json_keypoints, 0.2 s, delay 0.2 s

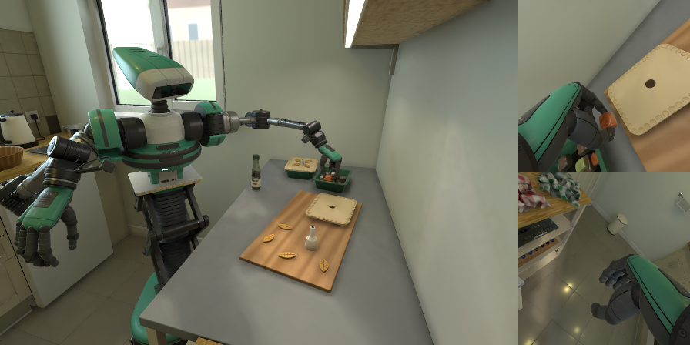R 521 -349 178, 0 -1 -100, 78 -63 1, 40, tips 15 19 124, 21 74 125, 4 74 126, -12 75 122, -27 77 109. L 425 586 113, 0 0 -100, -92 -39 0, 14, tips 15 -26 124, 15 -64 125, 7 -44 65, -10 -41 57, -22 -42 52. Base. Camera 1138 -245 540, -78 51 -36, 55 84 0
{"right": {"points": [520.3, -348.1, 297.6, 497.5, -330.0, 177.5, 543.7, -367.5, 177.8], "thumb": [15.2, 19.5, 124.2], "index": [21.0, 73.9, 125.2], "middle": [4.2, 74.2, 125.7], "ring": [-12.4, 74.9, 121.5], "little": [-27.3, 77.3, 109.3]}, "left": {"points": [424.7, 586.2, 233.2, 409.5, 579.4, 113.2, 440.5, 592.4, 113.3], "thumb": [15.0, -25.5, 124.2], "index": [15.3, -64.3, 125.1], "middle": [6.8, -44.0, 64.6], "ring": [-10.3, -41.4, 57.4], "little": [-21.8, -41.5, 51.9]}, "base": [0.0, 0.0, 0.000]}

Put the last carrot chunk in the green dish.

{"right": {"points": [520.1, -348.3, 296.9, 497.0, -330.1, 176.7, 543.5, -367.8, 177.0], "thumb": [14.7, 18.8, 124.4], "index": [20.9, 74.3, 126.0], "middle": [4.2, 74.1, 125.7], "ring": [-12.4, 75.2, 121.5], "little": [-27.6, 77.3, 109.3]}, "left": {"points": [372.9, 655.0, 214.2, 363.8, 650.6, 94.2, 381.3, 660.4, 94.2], "thumb": [16.1, -33.0, 122.3], "index": [16.2, -57.7, 123.4], "middle": [6.8, -44.0, 64.5], "ring": [-10.5, -41.5, 57.3], "little": [-21.5, -41.5, 51.7]}, "base": [-0.1, 0.0, 0.000]}
